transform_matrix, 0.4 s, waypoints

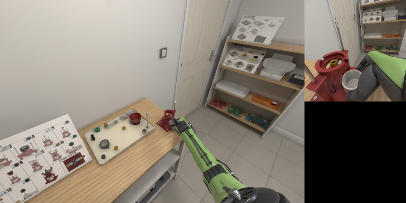R 615 -469 903, 62 17 -76, 28 -96 2, 35, tips 15 10 124, 15 76 125, 6 45 63, -10 43 56. Base. Camera 125 -40 1581, 71 -36 -61, -46 -89 0
matrix: 0.730 0.284 0.621 0.615 0.227 -0.959 0.172 -0.469 0.644 0.015 -0.764 0.903; gripper: 0.035; thumb: 0.015 0.010 0.124; index: 0.015 0.076 0.125; middle: 0.006 0.045 0.063; ring: -0.010 0.043 0.056
base: 0.000 0.000 0.000

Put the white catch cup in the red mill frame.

matrix: 0.723 0.311 0.618 0.642 0.248 -0.950 0.188 -0.462 0.645 0.018 -0.764 0.896; gripper: 0.020; thumb: 0.015 0.026 0.123; index: 0.017 0.059 0.122
